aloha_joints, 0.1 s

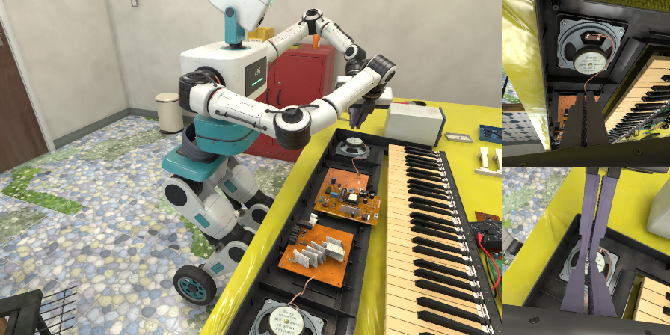R joints 81 15 -63 76 -80 87 -44, 485 62 128, -15 55 -82, 97 26 0, 6. L joints -49 134 46 109 142 -38 135, 477 92 122, 16 -62 -77, 97 25 0, 3. Torso joints 199. Base. Camera 506 -974 516, -32 81 -50, 93 36 0
[-0.862, 2.342, 0.804, 1.896, 2.473, -0.660, 2.359, 0.02, 1.414, 0.260, -1.098, 1.332, -1.392, 1.520, -0.770, 0.05, 0.199, 0.000, 0.000, 0.000]

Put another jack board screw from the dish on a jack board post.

[-0.862, 2.342, 0.804, 1.896, 2.473, -0.660, 2.359, 0.07, 1.414, 0.260, -1.098, 1.332, -1.392, 1.520, -0.770, 0.05, 0.199, 0.000, 0.000, 0.000]
